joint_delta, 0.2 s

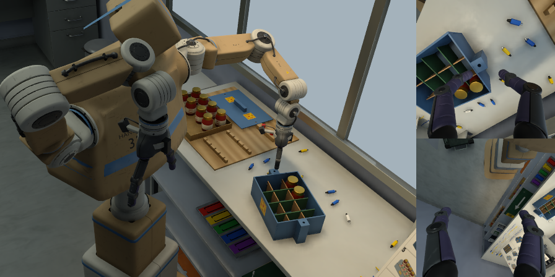R joints 153 31 -104 118 -84 56 83, 266 -221 510, 0 0 -100, 0 100 0, 126, tips 0 -74 146, 0 74 147. L joints 83 71 -108 98 -65 -6 45, 312 485 129, 1 1 -100, -33 94 0, 49, tips 0 33 145, 0 -32 146. Torso joints 650. Base. Camera 741 -852 1222, -39 71 -59, 85 53 7

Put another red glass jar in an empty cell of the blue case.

R500500500500500499500500 L483608498580512476463501t500500500i500500500 B500500500
